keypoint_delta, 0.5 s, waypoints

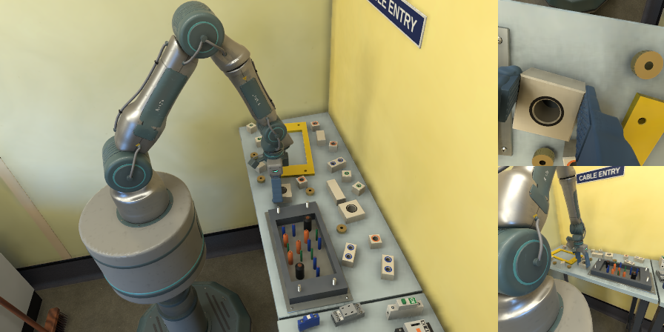R -7 943 933, 0 100 0, 0 0 100, 61. Base. Camera 973, -7 67 74, 99 11 0

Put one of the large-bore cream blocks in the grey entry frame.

R519434474477500513525500486 B500500500
